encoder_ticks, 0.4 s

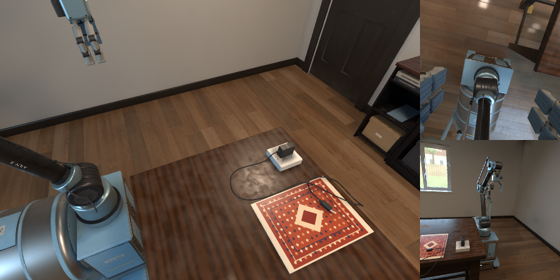R joints -8 -24 48 0 89 8, 489 29 317, 0 0 -100, 0 -100 0, 120. Camera 561 -673 599, 25 65 -72, 92 -38 -3
1963,1773,2596,2047,3063,2134,120

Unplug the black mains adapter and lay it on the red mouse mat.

2022,1772,2613,2048,3036,2074,104
